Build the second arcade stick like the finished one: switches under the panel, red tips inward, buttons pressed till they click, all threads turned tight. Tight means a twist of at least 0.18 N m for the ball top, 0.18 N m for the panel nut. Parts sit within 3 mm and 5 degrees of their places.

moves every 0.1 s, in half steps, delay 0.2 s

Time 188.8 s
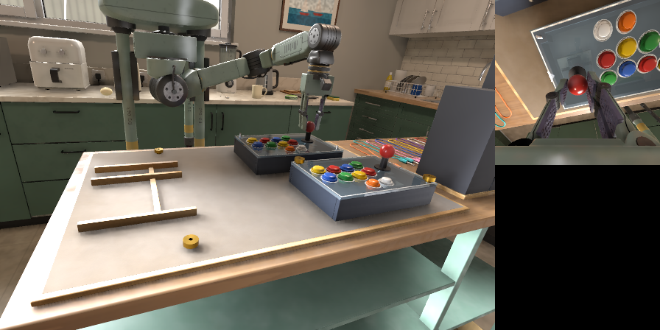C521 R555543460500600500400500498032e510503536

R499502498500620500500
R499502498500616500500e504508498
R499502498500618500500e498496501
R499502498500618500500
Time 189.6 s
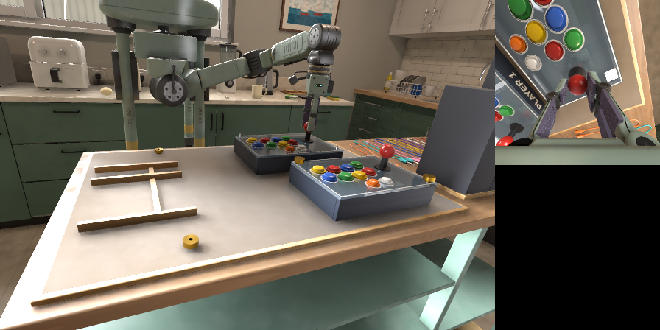C521 R555543460500600500520500598032e510503536

R499502498500568500500
hold
R500502500500504500500
hold
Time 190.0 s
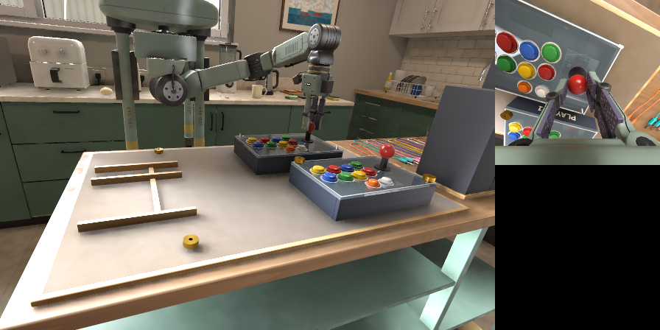C521 R555543460500600500574500567032e511506536

hold
R500502500500460500510
R500502500500420500509
R500500500500398500500
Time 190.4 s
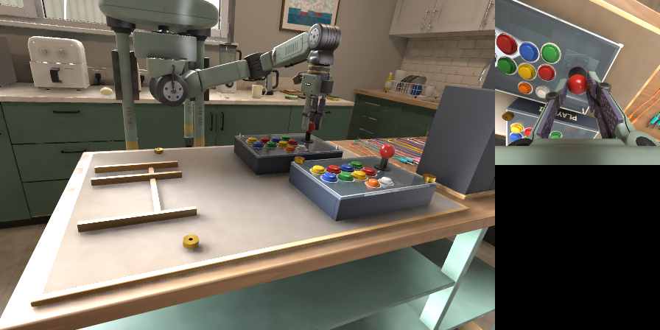C521 R555543460500600500572500569033e511506536

R500498500500386500500e488468502
R500498500500384500500
R500500500500380500500
R500500500498384501500
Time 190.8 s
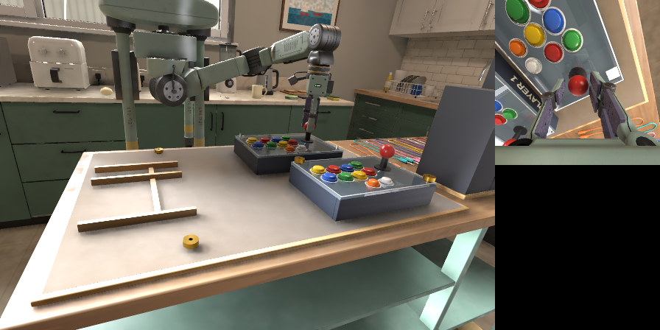C521 R555543460500600500501500600041e510501536

R500498500500384500500e494490501
R500500500500382500500
R500500500500380500500e498500501
R500500500500380500500e501504502
